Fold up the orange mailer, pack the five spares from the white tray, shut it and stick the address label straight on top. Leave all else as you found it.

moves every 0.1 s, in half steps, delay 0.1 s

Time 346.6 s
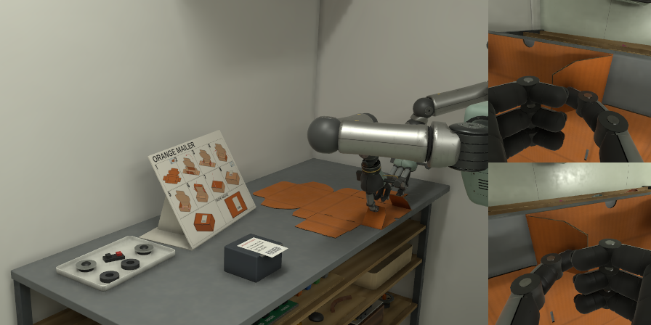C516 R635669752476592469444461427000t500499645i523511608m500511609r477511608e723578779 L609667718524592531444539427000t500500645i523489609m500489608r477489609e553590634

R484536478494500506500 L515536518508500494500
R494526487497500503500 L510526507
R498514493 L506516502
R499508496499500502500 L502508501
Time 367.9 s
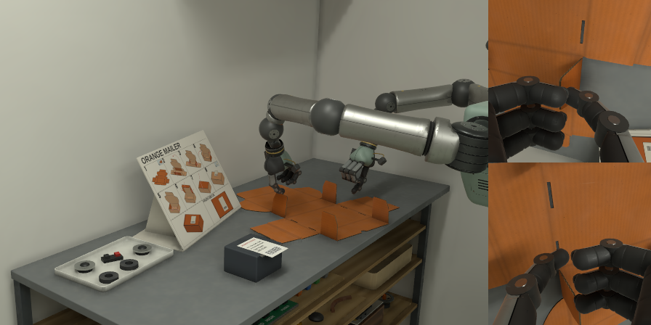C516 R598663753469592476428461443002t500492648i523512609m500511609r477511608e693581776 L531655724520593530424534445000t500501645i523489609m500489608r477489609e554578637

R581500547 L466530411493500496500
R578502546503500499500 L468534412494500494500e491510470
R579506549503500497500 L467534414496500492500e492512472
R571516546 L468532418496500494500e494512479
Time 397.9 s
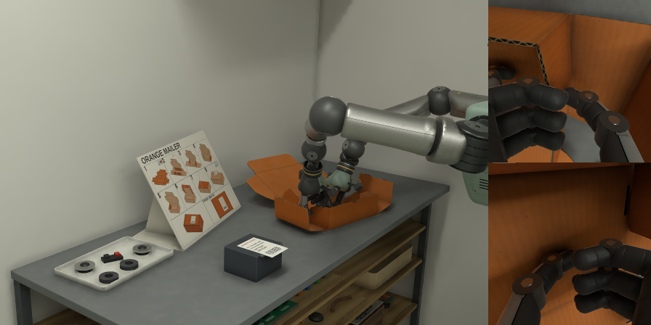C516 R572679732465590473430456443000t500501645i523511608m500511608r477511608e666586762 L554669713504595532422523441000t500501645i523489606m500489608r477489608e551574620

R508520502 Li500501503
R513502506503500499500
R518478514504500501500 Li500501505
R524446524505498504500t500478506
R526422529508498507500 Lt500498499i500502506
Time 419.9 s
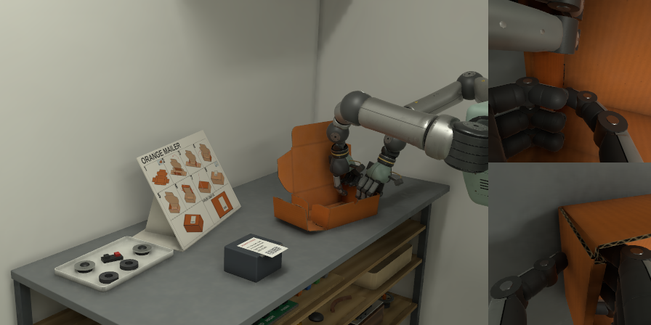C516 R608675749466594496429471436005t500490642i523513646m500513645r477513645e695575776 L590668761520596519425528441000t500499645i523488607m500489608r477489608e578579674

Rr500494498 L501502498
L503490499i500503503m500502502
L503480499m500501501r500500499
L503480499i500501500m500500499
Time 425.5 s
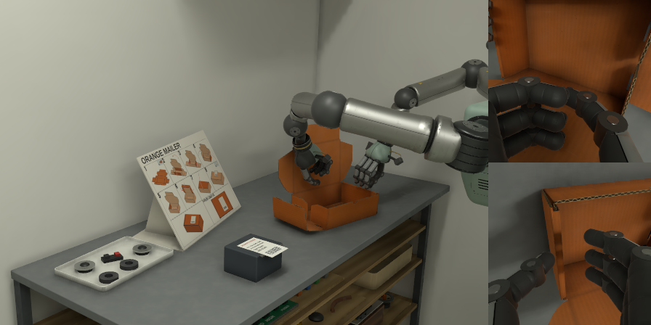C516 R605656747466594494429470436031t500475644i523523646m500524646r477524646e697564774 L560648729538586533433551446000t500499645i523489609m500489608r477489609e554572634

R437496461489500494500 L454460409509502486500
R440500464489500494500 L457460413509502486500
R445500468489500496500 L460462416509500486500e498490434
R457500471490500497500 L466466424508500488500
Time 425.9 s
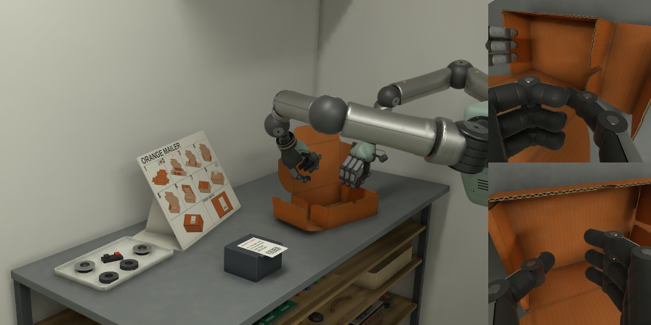C516 R591656740471595487428469439031t500475644i523524646m500524646r477524646e684564769 L549639710547579539438562451000t500499645i523489609m500489608r477489609e551572614

R469498479494500498500 L476472444505500491500
R481498488496500499500 L486482466502500494500
R493500496 L496492486
hold
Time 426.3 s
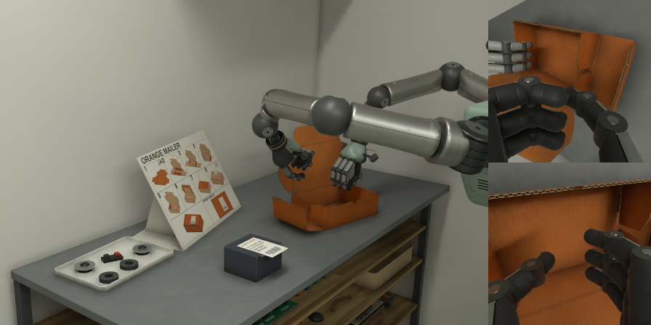C516 R585656735473595482427468440031t500475644i523524646m500524646r477524646e675566765 L544634699552574542442567453000t500499645i523489609m500489608r477489609e551570604

L504498501
hold
L503498499
hold
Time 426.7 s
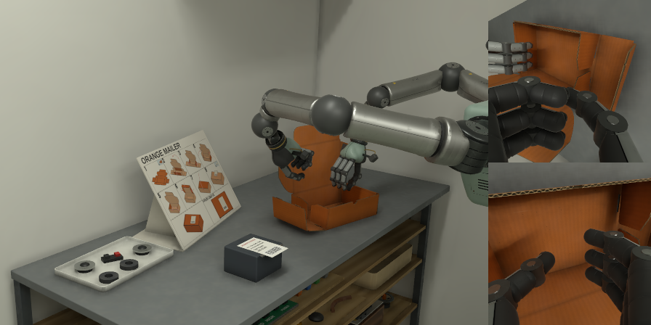C516 R585656736472595482427468440031t500475644i523524646m500524646r477524646e675566765 L544634699552575542442567453000t500499645i523489609m500489608r477489609e551570604

R506498500 L504496501
L506496502
hold
hold
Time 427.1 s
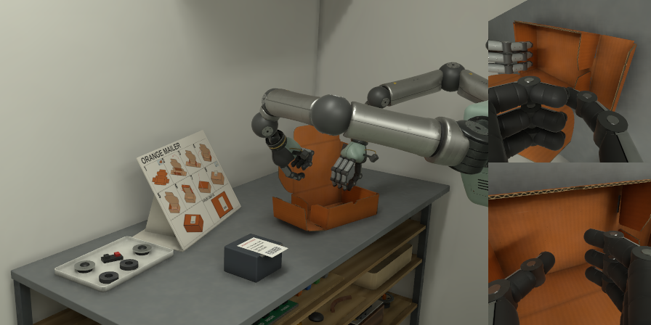C516 R585656735472595482427468440031t500475644i523524646m500524646r477524646e676566765 L544634699552575542442567453000t500499645i523489609m500489608r477489609e551570604

hold
Rt500502501i500500501m500500501r500500501
Rt500517503i500496504m500496504r500496504
Rt500538499i500491507m500491507r500491507
Rt500555489i500487507m500487507r500487507
Rt500549484i500488504m500488505r500488505
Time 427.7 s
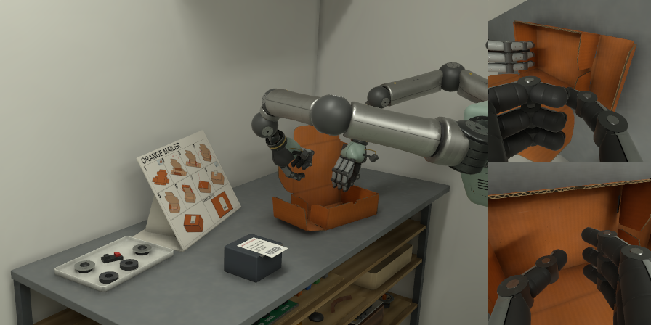C516 R585656735472595482427468440007t500496648i523520653m500520652r477520652e676566765 L544634699552575542442567453000t500499645i523489609m500489608r477489609e551570604

hold
Rt500526483i500495500m500486499r500494500
Rt500516489i500497499m500489499r500496499
Rt500509493i500495493m500480492r500492493
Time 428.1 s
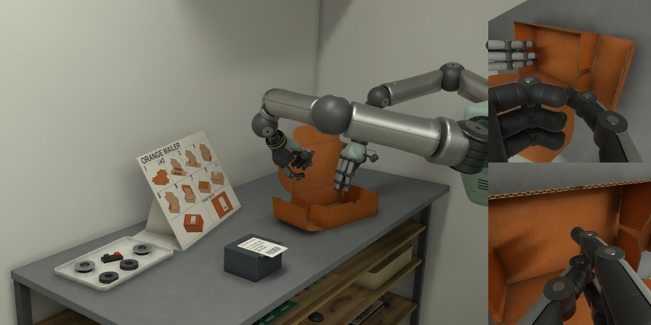C516 R585656735472595482427468440000t500520644i523510655m500530658r477510656e676566765 L544634699552575542442567453000t500499645i523489609m500489608r477489609e551570604

Rt500493500i500495478m500477477r500495477
Rt500483500i500502462m500481459r500502461
Rt500481500i500505462m500486457r500507462
Rt500480503i500510477r500511477
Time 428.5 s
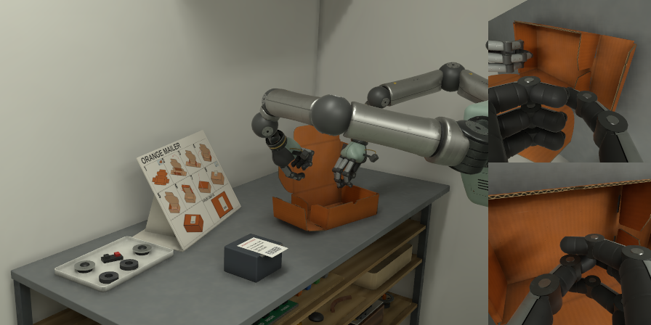C516 R585656735472595482427468440000t500514641i523502624m500526639r477501624e676566765 L544634699552575542442567453000t500499645i523489609m500489608r477489609e551570604

Rt500491500m500494482
Rt500494501i500504497m500500495r500505497
Rt500497501i500502499m500500498
Lt500503501i500499502m500499503r500499502
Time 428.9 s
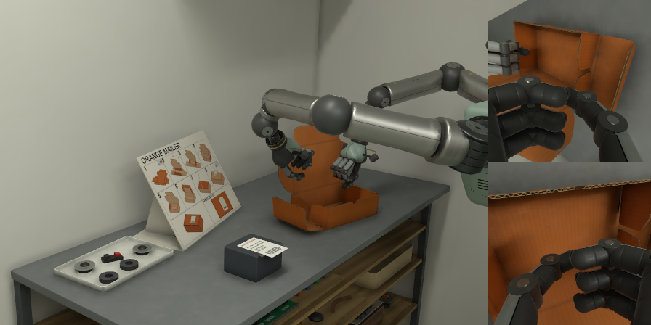C516 R585656735472595482427468440000t500500643i523510608m500513610r477511609e676566765 L544634699552575542442567453000t500499645i523489609m500489608r477489609e551570604

Rt500500501m500499499 Lt500520506i500492518m500492519r500492518
Lt500540508i500469536m500469536r500469536
Rm500499499 Lt500562502i500447534m500447534r500446534
Lt500558495i500451518m500451518r500450518
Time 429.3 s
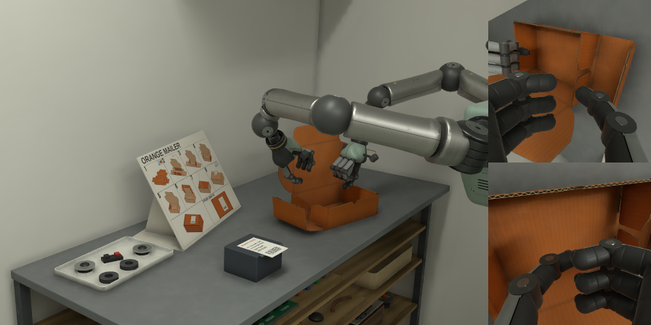C516 R585656735472595482427468440000t500499644i523511608m500512609r477511608e676566765 L544634699552575542442567453035t500524652i523471638m500471638r477471638e551570604

Rt500501501m500499499 Li500470503r500470503
Lt500523493m500489499r500489499
Li500493499m500493499r500493499
Rt500501500 Li500495499m500495499
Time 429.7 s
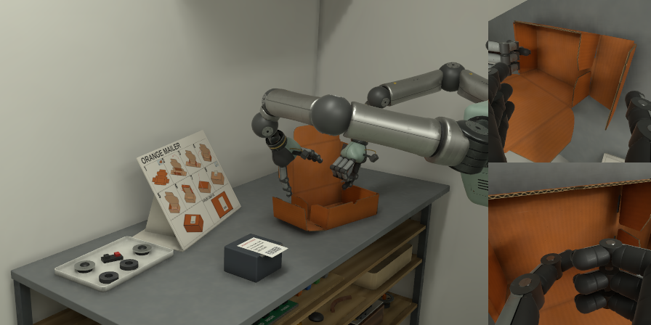C516 R585656735472595482427468440000t500499645i523511608m500511608r477511608e676566765 L544634699552575542442567453124t500573646i523431647m500430648r477430648e551570604

R502508501 L497506495t500501499i500499499m500499499r500499499
R502526501498500499500 L487520483t500497501i500503500m500503500r500503500
R499550502496500499500e487528500 L485536482501500498500t500500499i500501500m500500499r500501500
R497570501496500501500e485540501 L497550495t500497500i500503500m500502500r500502500
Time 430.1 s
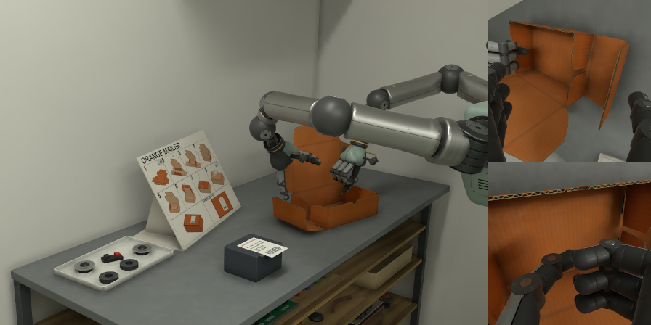C516 R585660736473594481427467440000t500500645i523511608m500511608r477511608e675568765 L542637697552574542442567453126t500573646i523429647m500429647r477429647e551571604

R497576501496500501500 L511564506503500499500t500497500i500505500m500505500r500504500
R501566503 L519574512503500497500t500496500
R502552501 L523578514503500497500t500497500i500504500m500504500r500503500
R503542499500500500500 L525576514t500497499i500503499m500503499r500503499
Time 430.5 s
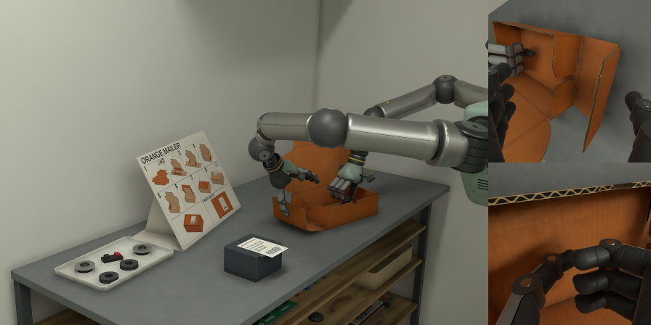C516 R584675736473594479427466441000t500500645i523511608m500511608r477511608e672577766 L543652699554572543444569454117t500569646i523434647m500434647r477433647e550578605

R502528501 L525566514503500499500t500497499i500504499m500504499r500503499
R503514499 L526548517t500497500i500503500m500504500r500504500
R503508499t500497502 L527530521503500499500t500497500i500504500m500505500r500505500
Rt500495503 L532516525t500496500m500503500r500505500
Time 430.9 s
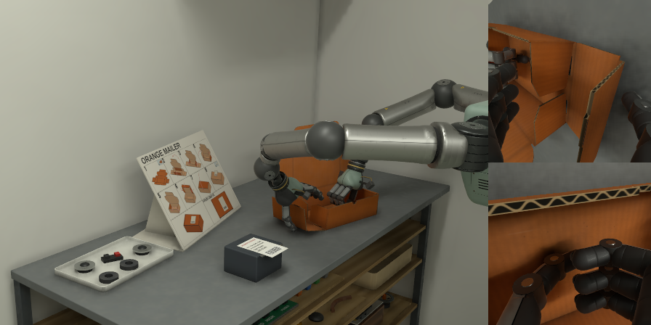C516 R584680736473594479427466441000t500504643i523511608m500511608r477511608e671581765 L549665703555571544445571456110t500566645i523439646m500439646r477437647e549586607

Rt500494503 L530496524i500504500m500504500r500504500
L522478516501500498500t500498501m500502501r500501501
Rt500493504 L513464511503500497500t500490502i500505501m500506501r500504501e500486500
Rt500492504 L511460510506500496500t500481502i500509501m500509501r500508501
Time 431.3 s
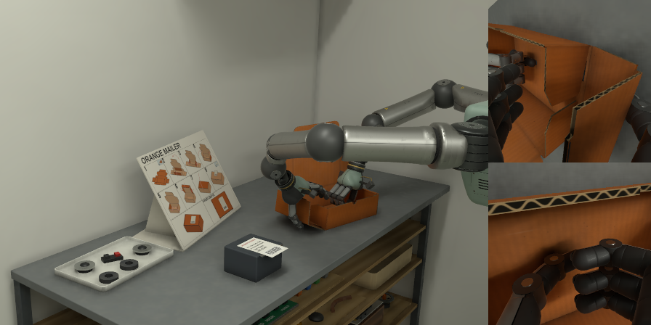C516 R584680736473594479427466441000t500504643i523511608m500511608r477511608e671581765 L554663707556570544445571456103t500563645i523443646m500443647r477441647e549588608

Rt500492505 L517462512504500495500t500481502i500509501m500509501r500509501
Rt500491505 L520466515504500495500t500484500i500509500m500509500r500509500
Rt500491505 L524468518504500495500t500507497i500494499m500493499r500496498
Rt500490505 L525474519504500495500t500512497m500491499r500493499
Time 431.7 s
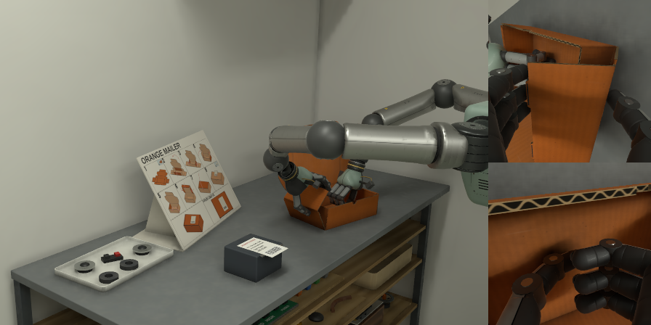C516 R584680736473594479427466441000t500503643i523511608m500511608r477511608e671581765 L557656709558567547448574458078t500549647i523452647m500453648r477451648e549586607

L525480521504500495500t500509497i500494499m500494499r500496499
Rt500489506 L520490517504500495500t500503498i500499500
L517494514t500495500i500503500m500503500r500503500
Rt500489506 L515498511t500490501i500502500m500501500r500501500
